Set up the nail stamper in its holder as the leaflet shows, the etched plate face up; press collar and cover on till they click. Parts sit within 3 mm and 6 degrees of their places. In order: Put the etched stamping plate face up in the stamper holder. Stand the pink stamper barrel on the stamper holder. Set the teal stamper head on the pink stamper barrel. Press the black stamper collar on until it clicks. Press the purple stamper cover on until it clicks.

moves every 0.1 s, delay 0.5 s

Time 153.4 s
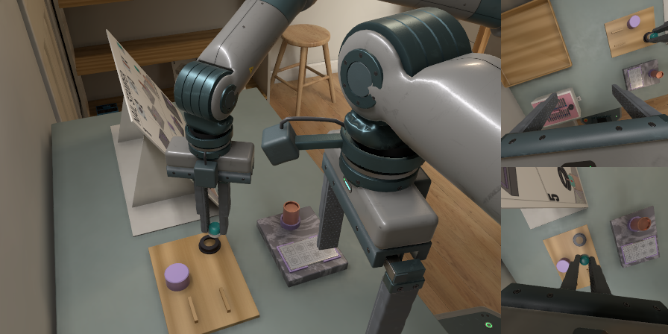C539 R487642381499600499600501491021e536548445 L528604320500600500480500598128e579550254

R542500524500475499500
R542501524500476499500
R540503523500477499500
R534506520500480500500
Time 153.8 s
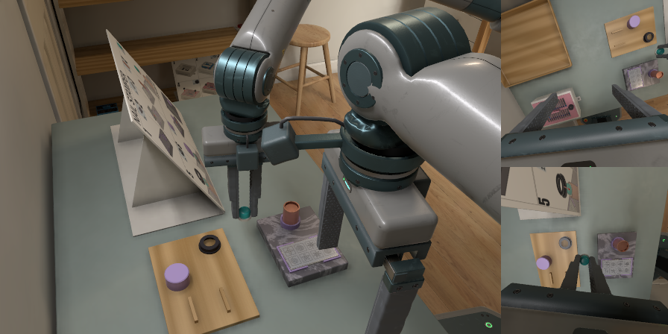C539 R500641389499600500598501519021e539543457 L528604320500600500480500598128e579550254

R526507515500484500500
hold
hold
hold
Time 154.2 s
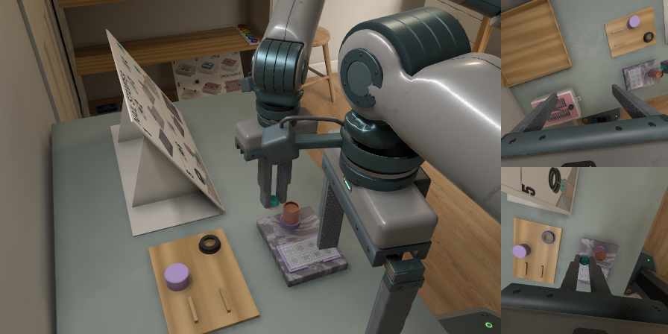C539 R513641397500600500589500545021e543541469 L528604320500600500480500598128e579550254

hold
hold
R502504500
R502508500
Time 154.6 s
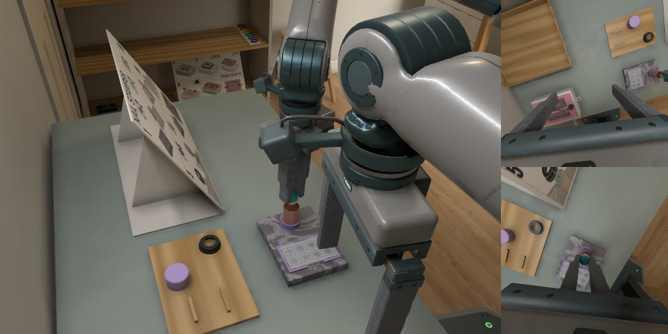C539 R520643402499600499581501559021e546542476 L528604320500600500480500598128e579550254

R502512500
R501511499
R501510499
R501507499
R501504500
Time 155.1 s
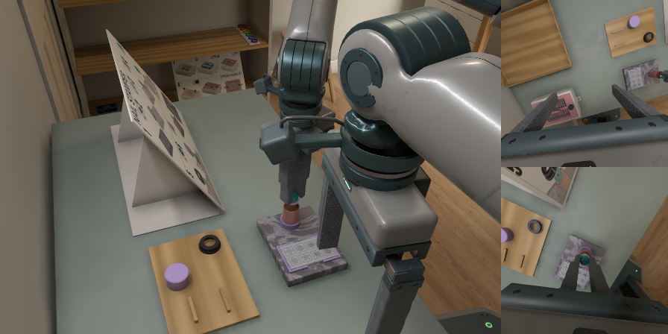C539 R521644402500600500580500560021e546543476 L528604320500600500480500598128e579550254

hold
hold
hold
R501500500500500500515
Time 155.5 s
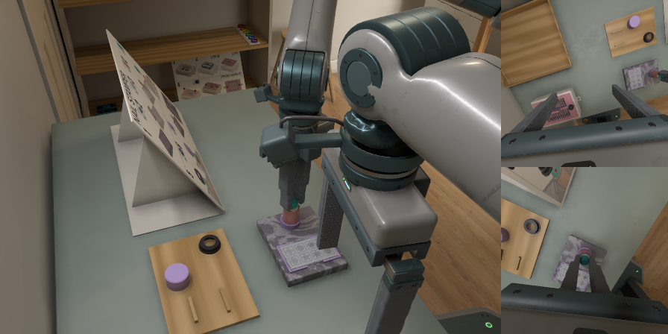C539 R521648402500600500580500560021e545545476 L528604320500600500480500598128e579550254

hold
hold
hold
R500493499e499495495
R497482498
